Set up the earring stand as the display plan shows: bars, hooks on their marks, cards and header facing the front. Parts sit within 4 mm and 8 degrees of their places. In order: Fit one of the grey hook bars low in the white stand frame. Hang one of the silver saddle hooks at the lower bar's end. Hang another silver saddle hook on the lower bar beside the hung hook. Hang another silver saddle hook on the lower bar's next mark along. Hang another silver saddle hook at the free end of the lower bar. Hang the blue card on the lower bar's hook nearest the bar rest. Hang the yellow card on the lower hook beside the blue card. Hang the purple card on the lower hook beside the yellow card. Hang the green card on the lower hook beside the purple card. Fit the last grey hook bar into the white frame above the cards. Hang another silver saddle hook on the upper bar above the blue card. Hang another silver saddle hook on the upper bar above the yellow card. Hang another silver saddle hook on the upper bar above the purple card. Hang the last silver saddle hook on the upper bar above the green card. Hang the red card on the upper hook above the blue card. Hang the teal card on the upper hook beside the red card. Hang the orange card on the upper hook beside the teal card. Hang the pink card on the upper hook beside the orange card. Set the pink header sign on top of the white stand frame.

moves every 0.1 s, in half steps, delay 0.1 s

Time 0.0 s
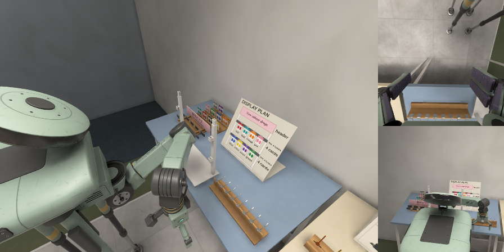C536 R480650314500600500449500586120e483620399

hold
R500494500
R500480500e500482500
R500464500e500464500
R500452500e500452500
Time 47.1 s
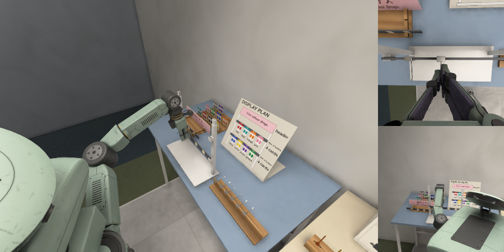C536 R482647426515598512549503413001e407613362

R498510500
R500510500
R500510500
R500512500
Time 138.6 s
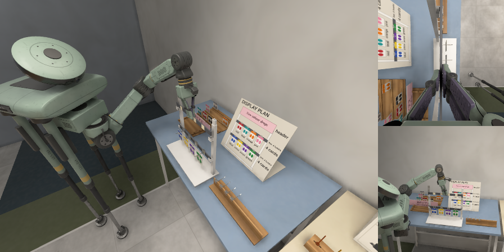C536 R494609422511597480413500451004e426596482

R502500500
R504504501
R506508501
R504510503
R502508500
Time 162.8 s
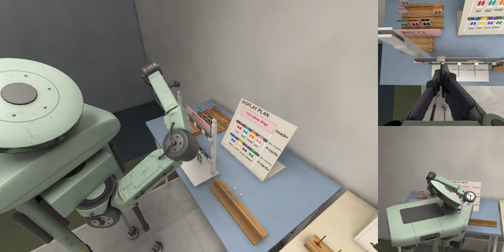C536 R473615441529593521549504413001e487594352

R500512498
R500510498
R500510500
R498508500
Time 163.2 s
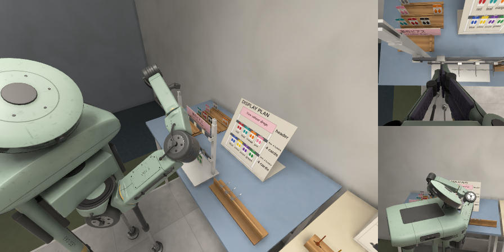C536 R473617441529593521549504413001e487594351

R496506499
hold
hold
hold
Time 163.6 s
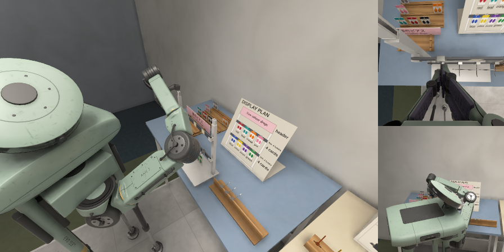C536 R473618441529593521549504413001e487595351

R498500500500500500510
R498500500500500500508
hold
hold
R498492498
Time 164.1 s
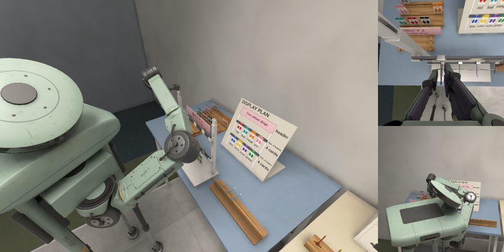C536 R473618441529593521549504413014e487595351

R495478495
R489462490
R484450488
R486452484500498500500e488482500
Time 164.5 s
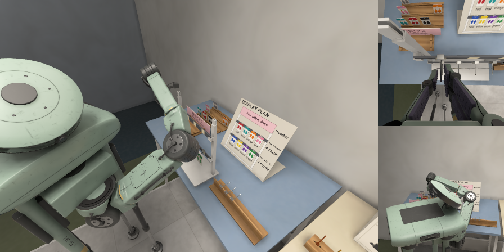C536 R471613440529593521549505413014e485591351

R493466481498492500500
R509490465496480499500
R526514441494464499500
R541530421492448497500
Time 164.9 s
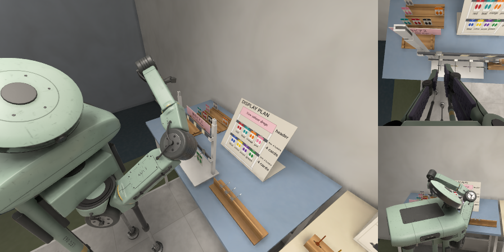C536 R470607436528593522555503416014e486591348

R549542410490438497500
R549546408489432494500e541566399
R550550406489428494500e524556386
R549548408489426492500e505538376
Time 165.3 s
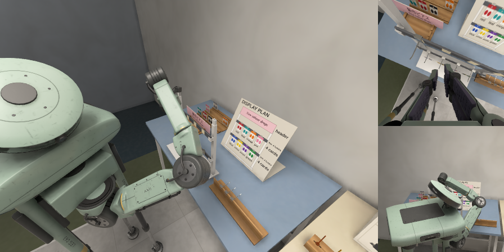C536 R481616416520594527587496451014e496606324

R545546409489426492500e496536384
R540540415489426492500e488530397
R536538420489426492500e479520406
R532534428489426494500e473508419
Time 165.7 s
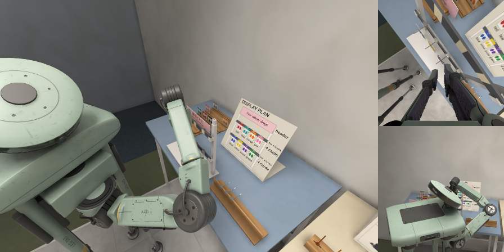C536 R490625398510595529599489502014e494613301

R532532432488426496500e477510436
R533530436488428500500e477504446
R535530436488430502500e480502459
R535526440489430505500e480494469
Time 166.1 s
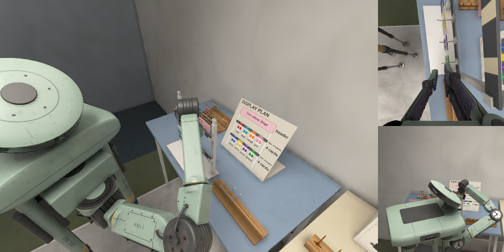C536 R496631384498597523585489551014e489614289

R536524445489430509500e484488482
R541522449490432511500e491484495
R545520456492434513500e501490508
R548516460494432513500e505484521
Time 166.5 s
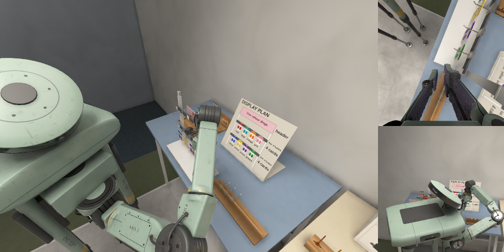C536 R504636373483598513552498585014e488612287

R551512469494430511500e509478534
R555506480496432512500e516480547
R562500491498432512500e512466558
R565506499501432510500e506448570
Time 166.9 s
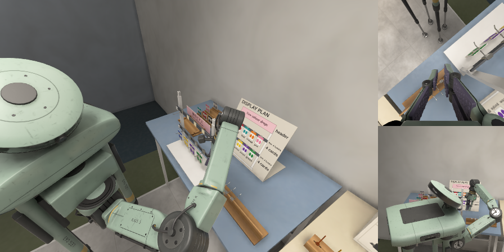C536 R514638367472596500512503599014e489609293

R566514507501434508500e502446575
R561536511501440508500e510474572
R553566513501450506500e524514556
R539592512501464504500e530544529
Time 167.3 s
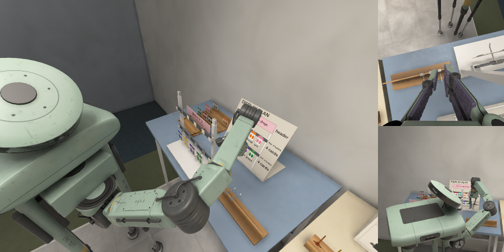C536 R528643368466593485463501593014e493603310

R523602507502478502500e525552506
R509590505e517542496
R504568503500496498500
R500534502
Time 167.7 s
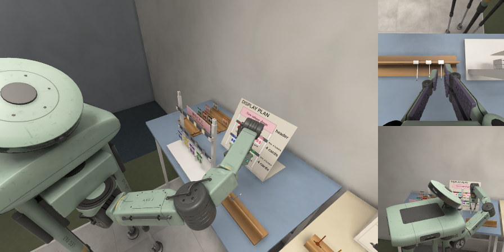C536 R533662369467592481451500587014e497612310

R500516500
hold
R500500500
hold
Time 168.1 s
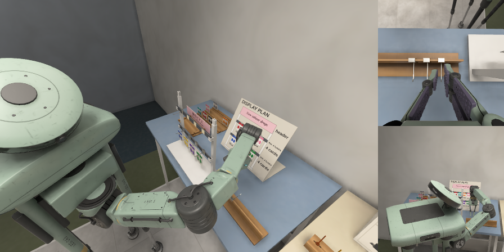C536 R532665369468593481450500587014e497613310

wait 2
R500508502
R498516502
R498530502
R498538500500498500500
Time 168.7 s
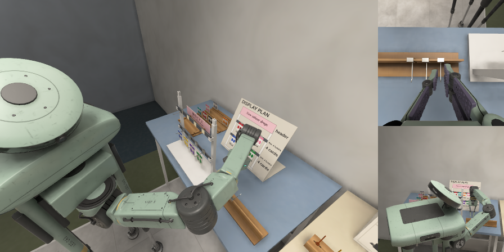C536 R532668370468593481450500587014e497614309

R500534500
R500522500
R500510500
hold
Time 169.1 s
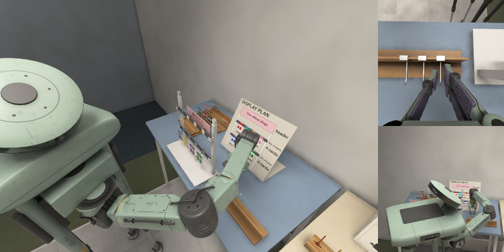C536 R532673370468593481449500586014e498617309

hold
R500500500500500500486
hold
hold
hold
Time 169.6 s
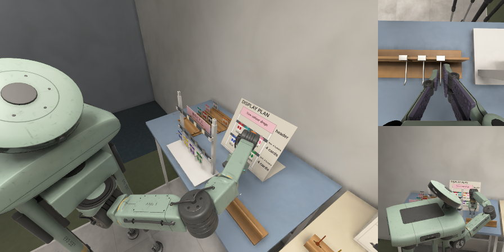C536 R532674370468593481449500586007e498617309

hold
hold
hold
hold
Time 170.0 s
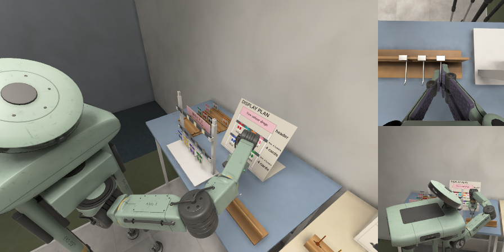C536 R532674370468593481449500586001e498617309

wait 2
R500488500
R500474500
R500458500
R498450500500502500500
R490442499499516496500
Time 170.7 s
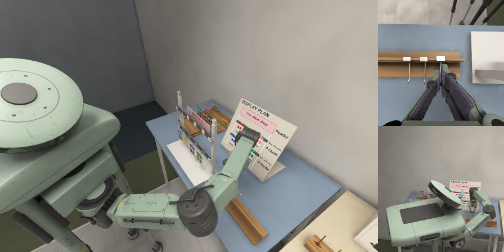C536 R532668370468593481449500586001e497614309

R482436496499530490500e475454476
R473438492500546486500e463444458
R463440493502558484500e457446447
R458444496502564484500e462468442
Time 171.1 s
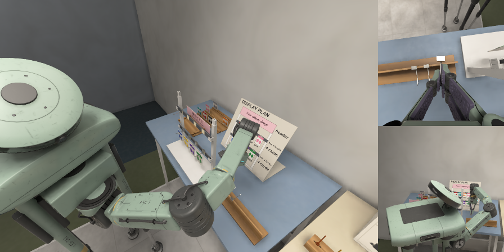C536 R528655369472595488472503596001e490603302

R458446498502566486500e470488443
R457446502502568488500e473494450
R457446506501568490500e478502456
R456444510501568490500e485506466
